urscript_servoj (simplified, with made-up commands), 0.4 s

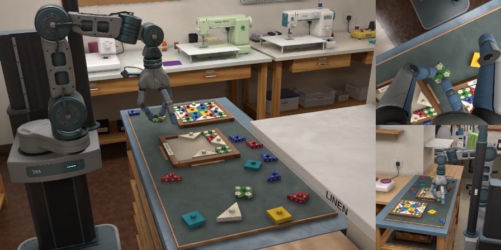R joints -42 -51 -8 117 -1 71 -18, 167 392 84, 0 -1 -100, -36 93 0, 21, tips 0 -19 158, 108 0 150, 0 21 158, -108 0 150. Torso joints 499. Base. Camera 1373 183 547, -89 23 -39, 27 96 -4
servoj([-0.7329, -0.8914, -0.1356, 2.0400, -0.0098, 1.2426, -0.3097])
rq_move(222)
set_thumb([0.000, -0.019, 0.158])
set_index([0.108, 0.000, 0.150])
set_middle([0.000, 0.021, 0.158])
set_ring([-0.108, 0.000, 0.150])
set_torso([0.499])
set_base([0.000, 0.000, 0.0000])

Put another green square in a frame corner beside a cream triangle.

servoj([-0.6551, -0.7386, 0.0093, 1.9033, 0.0179, 1.2326, -0.2950])
rq_move(246)
set_thumb([0.000, -0.014, 0.156])
set_middle([0.000, 0.013, 0.155])
set_base([0.000, 0.000, -0.0001])
